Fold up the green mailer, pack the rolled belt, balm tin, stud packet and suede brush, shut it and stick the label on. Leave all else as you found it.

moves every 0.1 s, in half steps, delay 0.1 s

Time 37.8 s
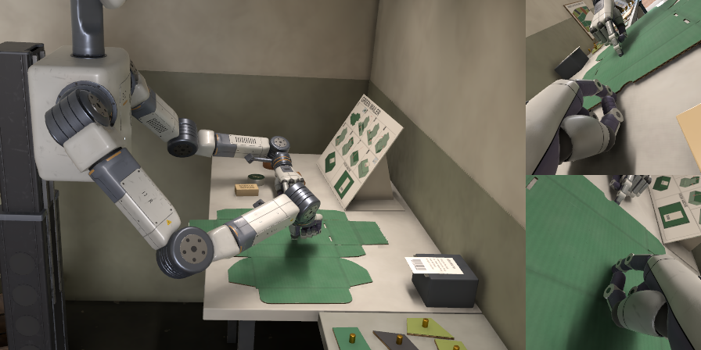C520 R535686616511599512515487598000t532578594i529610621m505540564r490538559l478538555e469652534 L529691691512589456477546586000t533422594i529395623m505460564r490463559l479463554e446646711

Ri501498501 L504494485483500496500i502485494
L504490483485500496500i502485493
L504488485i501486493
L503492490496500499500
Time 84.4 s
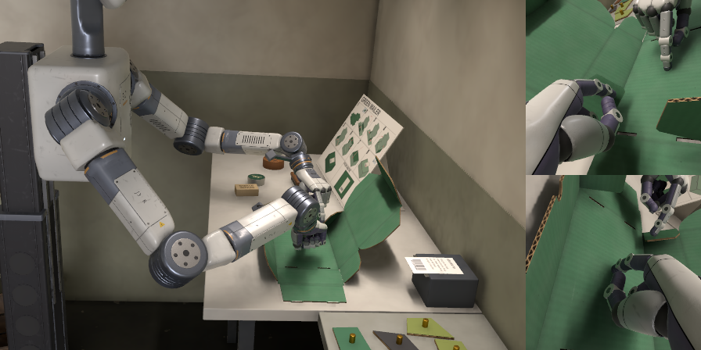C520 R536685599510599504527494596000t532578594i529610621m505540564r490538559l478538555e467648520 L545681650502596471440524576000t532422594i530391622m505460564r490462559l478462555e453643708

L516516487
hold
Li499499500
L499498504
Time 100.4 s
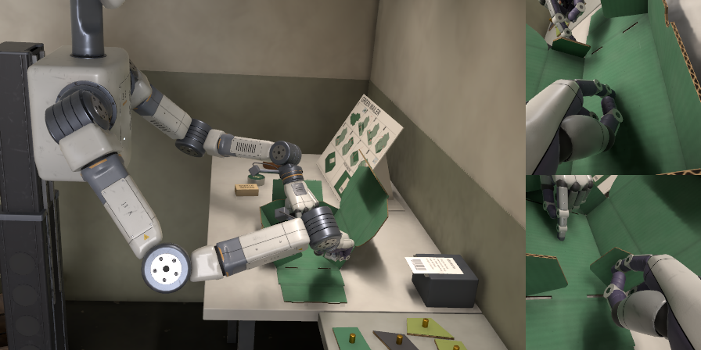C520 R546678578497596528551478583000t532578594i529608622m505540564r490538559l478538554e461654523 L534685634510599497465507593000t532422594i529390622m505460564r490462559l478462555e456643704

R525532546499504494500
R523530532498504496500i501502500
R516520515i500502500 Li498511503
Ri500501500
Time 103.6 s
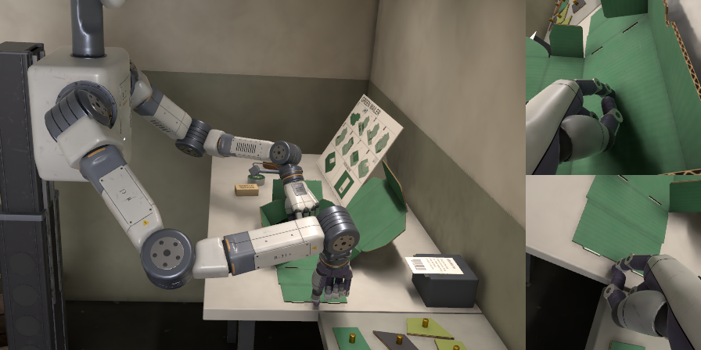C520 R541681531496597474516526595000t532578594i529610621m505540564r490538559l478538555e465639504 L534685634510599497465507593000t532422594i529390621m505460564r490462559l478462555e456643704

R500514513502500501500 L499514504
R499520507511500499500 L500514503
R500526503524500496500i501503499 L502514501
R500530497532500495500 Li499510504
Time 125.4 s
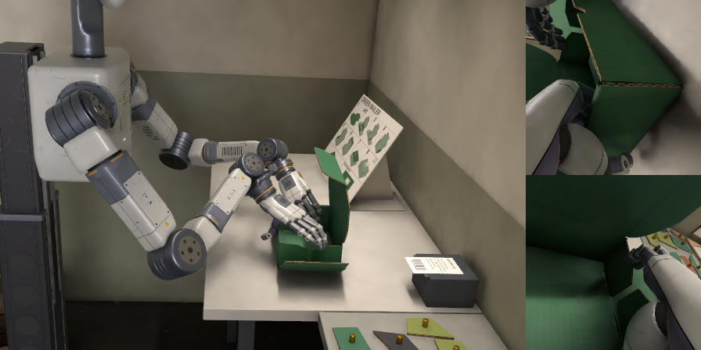C520 R529676597516598492586482452096t515464606i521629607m504630608r488631605l469625584e463657542 L541680644559581502497500600033t515477625i522429625m504429626r487429622l472427609e444653703

L507504501500502500500t500494500m500506500r500505500l500505500
L509504502t500495500m500500499r500505500l500505500
L506504505t500495500r500505500l500506500
L505502507t500492498i500505499m500504499r500502500l501503500
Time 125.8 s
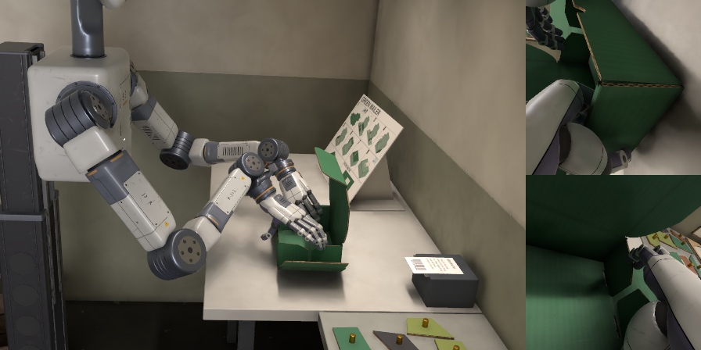C520 R529676597516598492586482452096t515464606i521629607m504630608r488631605l469625584e463657542 L542681644559581501497500600025t515471625i521429626m504433626r487435622l472433609e444653703

L504502508t502477491i500514496m500510497r500504499
Ri500495504 L504502508t504464482i499523493m501515495r501506498
L504502508t505462480i499524492m501515494r501507497l500499500
L504502508m501515494r501508497l499500500
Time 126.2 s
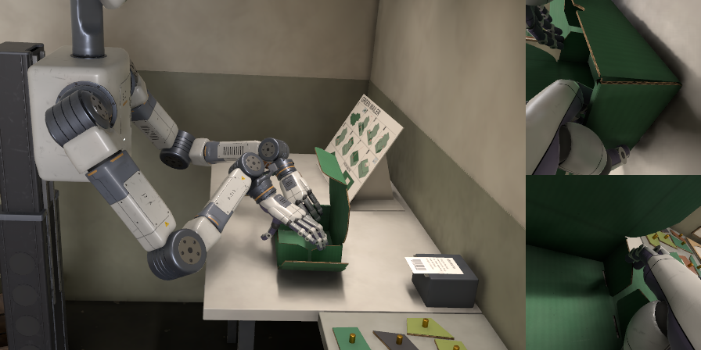C520 R529676597516598492586482452096t515464606i521630607m504630608r488631605l469625584e463657542 L542681645559581501498500600020t516466624i521430625m504433625r487437622l473436609e444653703

L502502507m500514495l500501500
Ri500499500 L502500504t503474485i500514495m500511496r501507498l500502500
Ri500504497m499500500 L500498503500500500500t501477488m500510497r500505499l500502500
Lt500483492i500511497m500508498r500504499
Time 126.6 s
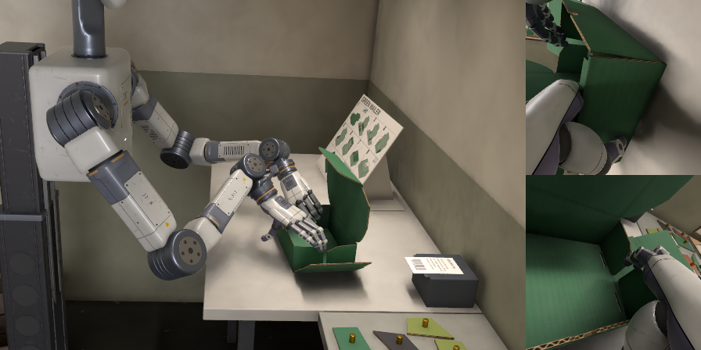C520 R529678597514599492586484452096t515464606i521625611m505630608r488631605l469625584e463658542 L542681646559581502497500600003t517457621i520438623m504440623r488441620l473437609e444653704

Lt500479490i500513496r500505498
Ri500502499 Lt501475487i500515495m501509496r501506498
Lt501473485i500516493m501510495
Lt501471484i499518493m501512495l500503500
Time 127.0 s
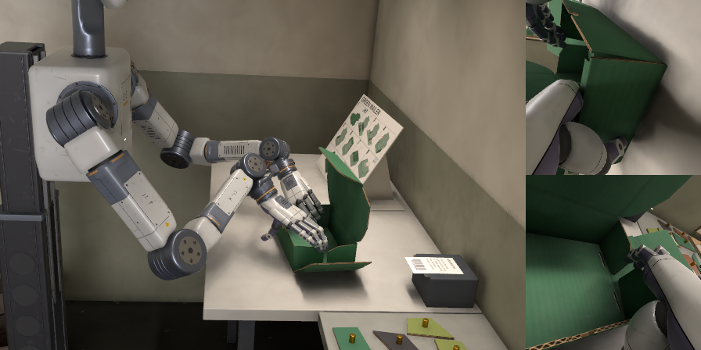C520 R529677597514599492586485452096t515464606i521630607m504630608r488631605l469625584e463657542 L542681646559581501498500600003t517458621i521439624m504440624r488442621l472438609e444652704

hold
Lr500506498
Li500518493
hold
L497498500r501507497
hold
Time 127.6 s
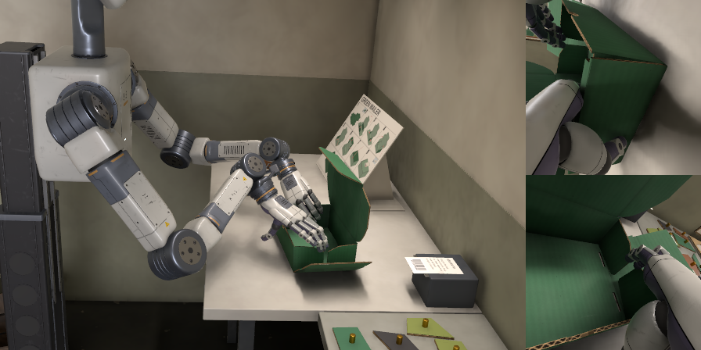C520 R529677597514599493586485452096t515464606i521630607m504630608r488631605l469625584e463657542 L542681646559581501498500600003t517458622i520439624m504441624r487442621l472441609e444652704

hold
hold
L503504500499500489500t500471485
L504508501499500479500
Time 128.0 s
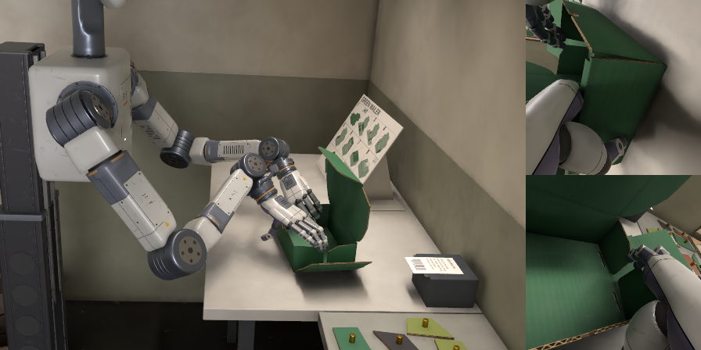C520 R529677597514599492586484452096t515464606i521630607m504630608r488631605l469625584e463657542 L542681646559581502498500600003t517458622i520439624m504441624r488443621l472441609e444652704

L503510503501500483500
L503514503
L506518502501500496500
hold
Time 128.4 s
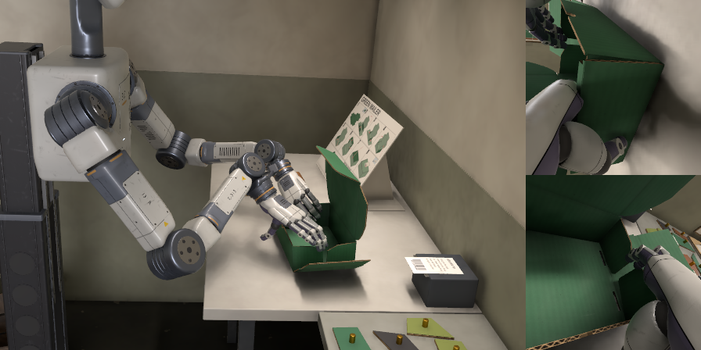C520 R529677597514599493586484452096t515464606i521630607m504630608r487631604l469625584e463657542 L542680646565576501498500600003t517458622i520439624m504441625r488442621l472441609e441653705

hold
hold
L504512501t499485494i500509497m500506498r500504498
L504508498500500490500t501500500i500501500m500501500r500501500
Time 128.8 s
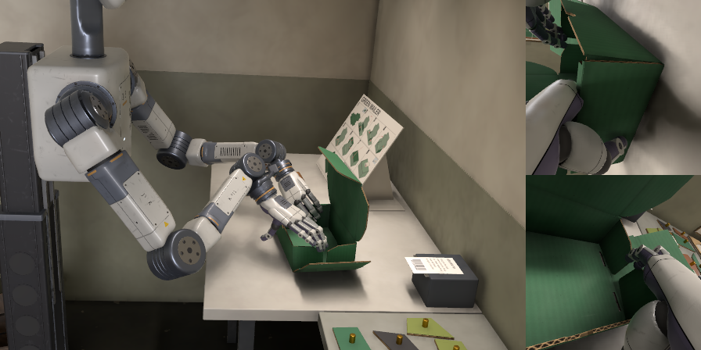C520 R529677597514599493586484452096t515464606i521630607m504630608r487631604l469625584e463657542 L542681646564577501498501600003t517458622i520439624m504441625r488442621l472441609e442653704

L505506497501500480500t500502500i500498500m500498500r500498500l500498500
L508502496503500468500t499504500i500496500m500496500r500496500l500495500
L507502498503500464500t497512500i500490500m500490499r500489500l501491500
L506504499503500464500t497515501i500490501m500492500l500491500
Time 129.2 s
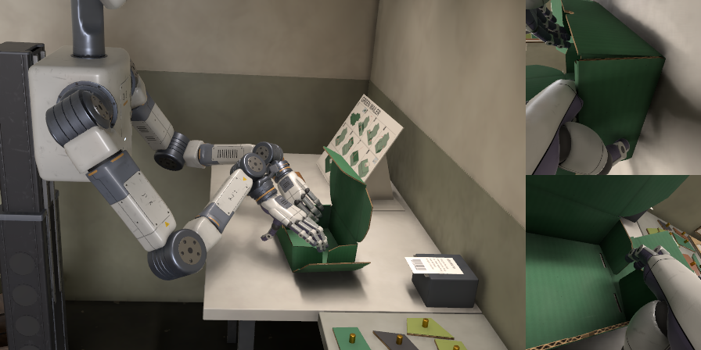C520 R529677597514599493586485452096t515464606i521630607m504630608r487631604l469625584e463657542 L544679646573569501498501600010t518462623i521436624m504438625r488439621l472438609e440655704

L503514500503500474500t497514501i500495501l500492500
L500524500t499507501i500501500
L500532500t500501500i500502500
L500536500t500499500
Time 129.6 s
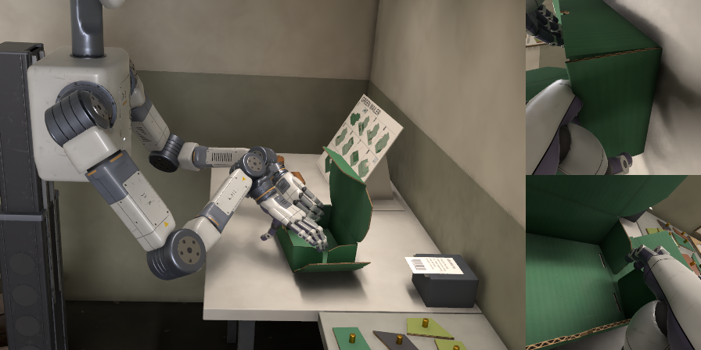C520 R529677597514599493586484452096t515464606i521630607m504630608r488631605l469625584e463657542 L545677645581559501497501600031t515477624i521430625m504431625r488430621l472429609e436656705

L499536502
L499534502
L499526502
L499518502
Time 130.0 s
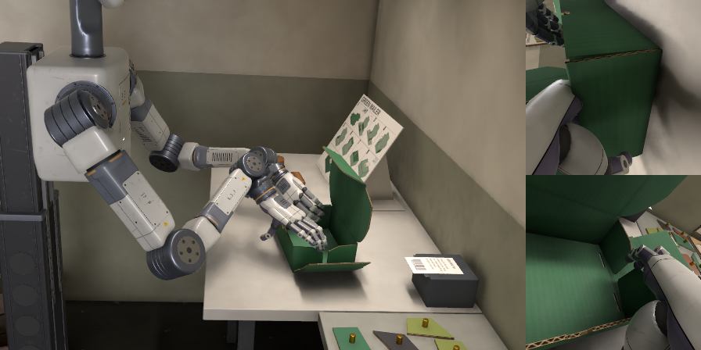C520 R529677597514599493586484452096t515464606i521630607m504630608r488631605l469625584e463657542 L545678645580561501497502600030t515476624i521430625m504431625r488430621l472428609e436656704

L500516503
hold
hold
hold
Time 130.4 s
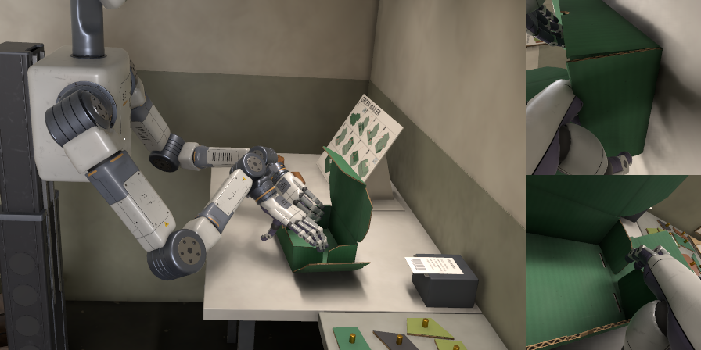C520 R529677597514599493586484452096t515464606i521630607m504630608r488631605l469625584e463657542 L545677645580560501497501600030t515476624i521430625m504431625r488430621l472428609e436656705

hold
R499486494504490508500
R495470488506480515500
R494460482508476519500
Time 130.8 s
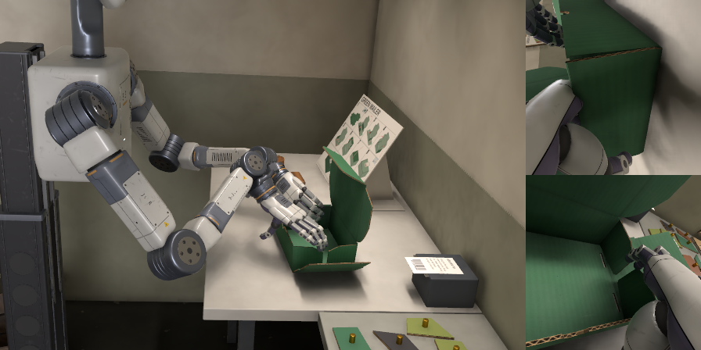C520 R528675597511599495589488455096t515464606i521630607m504630608r488631605l469625584e463657542 L545677646580559502497501600030t515476624i521430625m504431625r488430621l472428609e436656705

R491458480508474519500
R485454475508470519500
R477448465505468517500
R470444460504468514500e506480448
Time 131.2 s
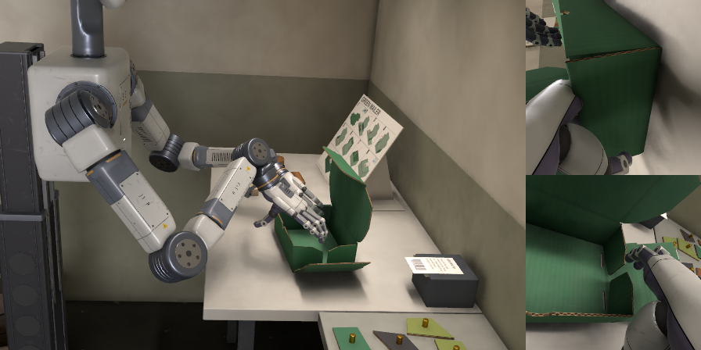C520 R525666592498600500596502473096t515464606i521630607m504630608r488631605l469625584e465655535 L545677646580559501497501600030t515475624i521430625m504431625r488430621l472428609e436656705

R472446462503468513500
R482466475501480508500
hold
hold
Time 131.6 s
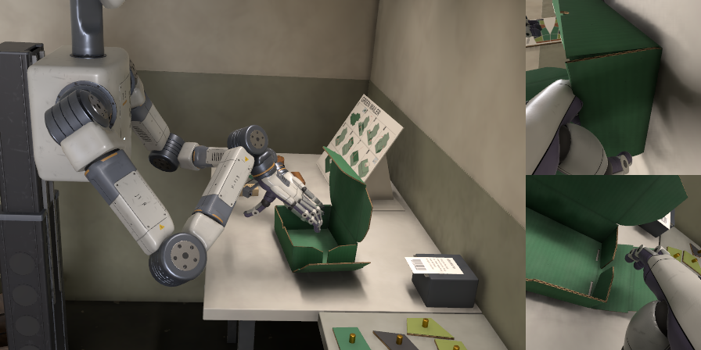C520 R520657586492600501599508490096t515464606i521630607m504630608r488631605l469625584e466652526 L545677645581559502497501600030t515475624i521430625m504431625r488430621l472428609e436656705

R503502503
hold
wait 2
Rt500502502i500497503m500499501
Rt501508508i500489509m500493506r500496503l500499501
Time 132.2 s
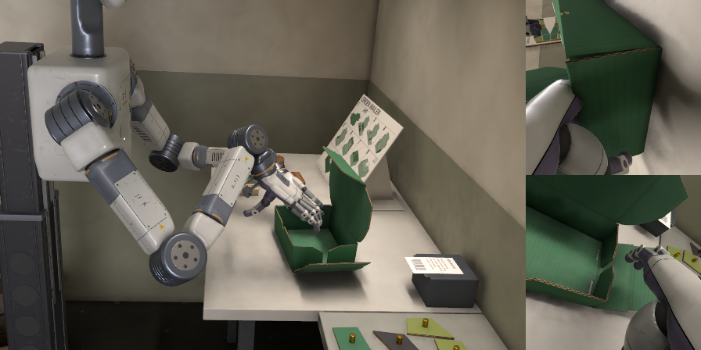C520 R520657586492600501599509490096t515464606i521630607m504630608r488631605l469625584e466652526 L545677646580559502497501600030t515475624i521430625m504431625r488430621l472428609e436656705

Rt501516513i500482514m500489510r500490509l500496505
Rt498521514i500481513m500481514r500481514l501489512
Rt500517510i500487508m500486511r500485512l502485515
Ri500491504m500487507
